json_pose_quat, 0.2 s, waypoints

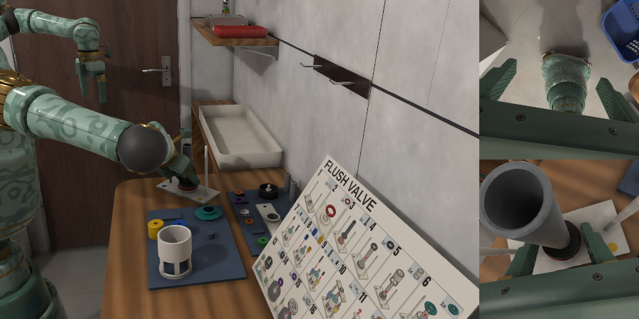R 477 -301 43, 63 6 -78, 10 -100 0, 59. L 456 162 201, 0 0 -100, 0 -100 0, 110. Base. Camera -232 -1150 594, 68 61 -40, 68 -73 3
{"right": {"position": [0.477, -0.301, 0.043], "rotation": [0.017, -0.942, -0.045, -0.333], "gripper": 0.059}, "left": {"position": [0.456, 0.162, 0.201], "rotation": [0.000, -1.000, 0.000, 0.000], "gripper": 0.110}, "base": [0.000, 0.000, 0.000]}

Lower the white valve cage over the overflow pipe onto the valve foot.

{"right": {"position": [0.477, -0.301, 0.045], "gripper": 0.066}}
